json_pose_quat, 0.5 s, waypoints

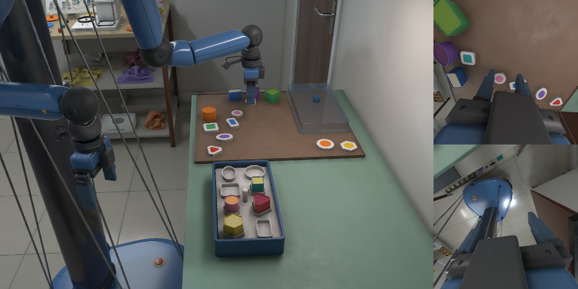R 150 -221 166, 0 0 -100, 0 -100 0, 94. L 393 437 89, 0 0 -100, 17 -99 0, 46. Base. Camera 607 -883 793, -21 80 -56, 97 23 -3
{"right": {"position": [0.150, -0.221, 0.166], "rotation": [0.000, -1.000, 0.000, 0.000], "gripper": 0.094}, "left": {"position": [0.393, 0.437, 0.089], "rotation": [0.002, 0.996, 0.086, 0.001], "gripper": 0.046}, "base": [0.000, 0.000, 0.000]}

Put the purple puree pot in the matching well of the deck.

{"left": {"position": [0.379, 0.589, 0.079], "rotation": [0.001, 0.990, 0.138, -0.001]}}
